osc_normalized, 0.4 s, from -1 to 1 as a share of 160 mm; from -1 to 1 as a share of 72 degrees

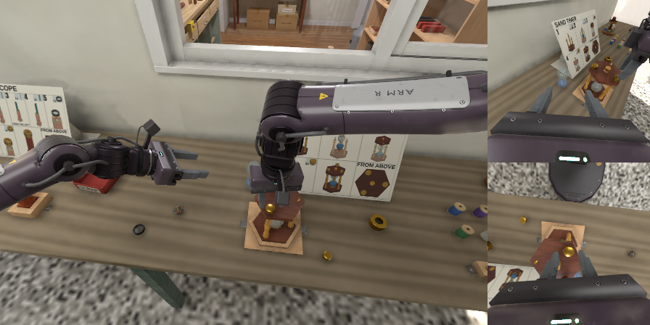R 452 -26 1037, 0 0 -100, -19 98 0, 38. L 525 174 1074, 48 -70 -53, -82 -57 0, 64. Base. Head 6 47. Camera 135 11 1518, 68 7 -73, 10 -99 0

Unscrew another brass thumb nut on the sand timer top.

[-0.003, -0.003, -0.184, 0.005, -0.001, 0.046, 0.32, 0.000, 0.000, 0.000, 0.000, 0.000, 0.000, -0.16, 0.000, 0.000, 0.000, 0.000, 0.000]
